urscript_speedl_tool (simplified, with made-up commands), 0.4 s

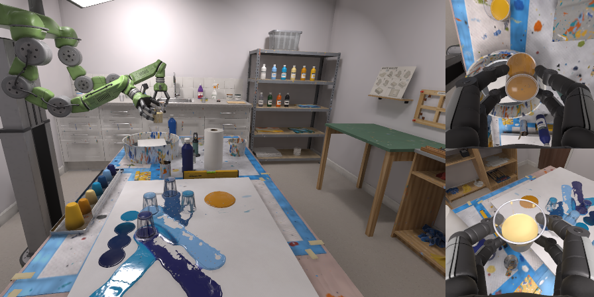R -306 214 1157, 75 50 -43, -49 0 -87, 45, tips 18 -30 146, 18 31 146, -18 29 146, -18 -29 146. L -427 244 1723, 0 100 0, 98 0 18, 36, tips 19 29 146, 18 -23 146, -18 -20 146, -18 26 146. Base. Camera 559, 1 31 95, 100 -3 0

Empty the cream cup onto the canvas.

right: speedl(in_tool([0.000, 0.000, 0.000, 0.00, 0.00, 0.00]), a=5)
right: rq_move(194)
right: set_thumb([0.000, 0.000, 0.000])
right: set_index([0.000, 0.000, 0.000])
right: set_middle([0.000, 0.000, 0.000])
right: set_ring([0.000, 0.000, 0.000])
left: speedl(in_tool([0.000, 0.000, 0.000, 0.00, 0.00, 0.00]), a=5)
left: rq_move(214)
left: set_thumb([0.000, 0.000, 0.000])
left: set_index([0.000, 0.000, 0.000])
left: set_middle([0.000, 0.000, 0.000])
left: set_ring([0.000, 0.000, 0.000])
set_base([0.012, -0.308, -0.019])
